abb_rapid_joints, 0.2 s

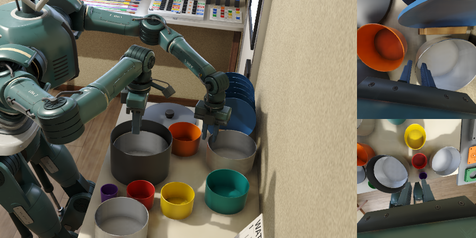R joints 109 52 -94 120 -74 94 -112, 374 -190 268, 0 0 -100, 0 -100 0, 26. L joints 87 5 -107 48 -80 75 -63, 589 55 84, 0 0 -100, 96 -26 0, 24. Torso joints 410. Base. Camera 518 -1336 1081, -2 83 -56, 99 8 8
T_ROB_R: MoveAbsJ [108.9,51.8,-93.9,120.1,-74.4,93.8,-111.6], vmax, fine, tool0;
T_ROB_R: g_MoveTo 26.3;
T_ROB_L: MoveAbsJ [87.3,4.9,-107.4,48.0,-80.1,74.9,-63.0], vmax, fine, tool0;
T_ROB_L: g_MoveTo 23.6;
Set_torso [410.4];
Set_base [0.0,0.0,0.0];

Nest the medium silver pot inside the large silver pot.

T_ROB_L: MoveAbsJ [86.0,4.5,-107.7,47.1,-80.6,73.8,-62.9], vmax, fine, tool0;
T_ROB_L: g_MoveTo 0.0;
Set_base [-0.1,0.1,0.0];
